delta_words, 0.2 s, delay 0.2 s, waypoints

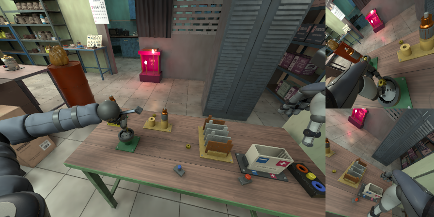R 330 203 217, 0 100 0, 34 0 94, 96, tips 15 -12 123, 21 106 124, 4 106 125, -13 107 122, -28 104 102. L -194 444 434, 0 100 0, 20 0 -98, 9, tips 15 -31 124, 15 -63 125, 6 -45 63, -10 -43 56, -22 -42 50. Camera 541, 0 59 81, 100 0 0

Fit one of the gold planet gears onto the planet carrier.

R left 1 cw 1 L down 5 cw 1 close 9t502482494i502517494m500500500r500501500l501501501
